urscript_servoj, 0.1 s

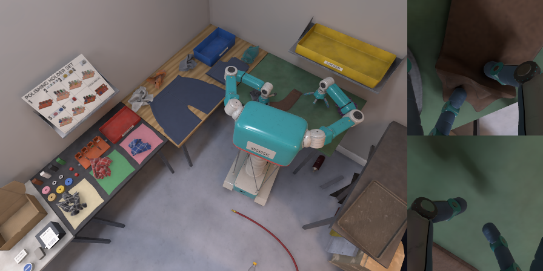R joints 74 53 -55 98 85 -100 -109, 492 -228 863, 0 -1 -100, -97 23 0, 28, tips 0 -21 123, 96 0 108, 0 21 123, -96 0 108. L joints 80 48 -73 130 -96 88 7, 325 130 814, 1 0 -100, -2 -100 0, 31, tips 0 21 123, 92 0 112, 0 -23 124, -96 0 108. Torso joints 329. Base. Camera -753 -31 2350, 37 27 -89, 46 -89 -8
servoj([1.2855, 0.9269, -0.9528, 1.7102, 1.4816, -1.7479, -1.9032]) # right
rq_move(198) # right
set_thumb([0.000, -0.021, 0.123]) # right
set_index([0.096, 0.000, 0.108]) # right
set_middle([0.000, 0.021, 0.123]) # right
set_ring([-0.096, 0.000, 0.108]) # right
servoj([1.3920, 0.8385, -1.2668, 2.2754, -1.6790, 1.5414, 0.1242]) # left
rq_move(193) # left
set_thumb([0.000, 0.021, 0.123]) # left
set_index([0.092, 0.000, 0.112]) # left
set_middle([0.000, -0.023, 0.124]) # left
set_ring([-0.096, 0.000, 0.108]) # left
set_torso([0.329])
set_base([0.000, 0.000, 0.0000])

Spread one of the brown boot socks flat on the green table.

servoj([1.2866, 0.9261, -0.9531, 1.7084, 1.4818, -1.7486, -1.9038]) # right
rq_move(199) # right
set_index([0.095, 0.000, 0.109]) # right
set_ring([-0.096, 0.000, 0.109]) # right
servoj([1.3901, 0.8319, -1.2749, 2.2704, -1.6843, 1.5441, 0.1259]) # left
rq_move(211) # left
set_thumb([0.000, 0.017, 0.124]) # left
set_index([0.096, 0.000, 0.108]) # left
set_middle([0.000, -0.017, 0.123]) # left
set_base([0.000, 0.000, -0.0001])
